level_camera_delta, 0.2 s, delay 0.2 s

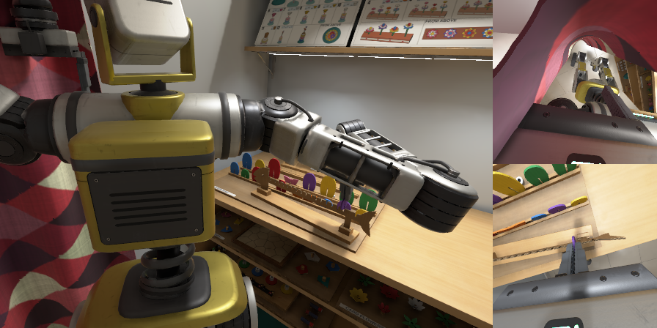R 310 374 685, 18 97 18, 71 0 -70, 3. L -394 87 555, 0 100 0, 98 0 22, 110. Base. Camera 520, 1 38 92, 100 -3 0

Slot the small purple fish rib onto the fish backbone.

R500523500500500500497 B500500500
